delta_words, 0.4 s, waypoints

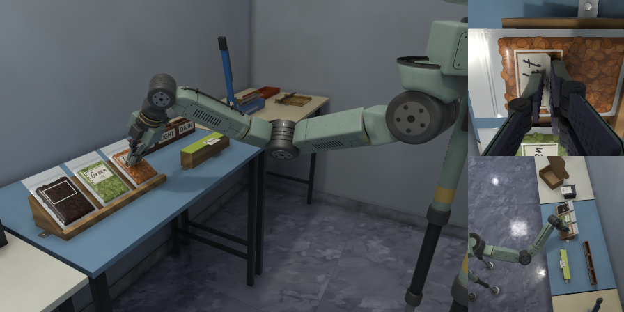R -293 397 910, -47 84 28, 73 54 -42, 7. Base. Camera 484, 0 40 92, 100 0 0

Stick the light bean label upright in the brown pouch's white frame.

R right 2 down 6 near 1 tipnear 2 tipright 3 open 18 B500500500
